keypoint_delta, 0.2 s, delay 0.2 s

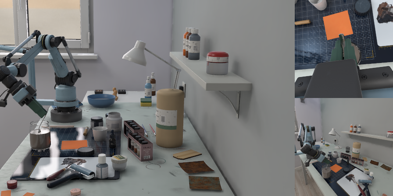R -403 388 1503, 68 73 7, 10 0 -99, 8. Camera 1315, 0 21 98, 100 -1 0

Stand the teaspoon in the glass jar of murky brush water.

R500527500498502493497502508
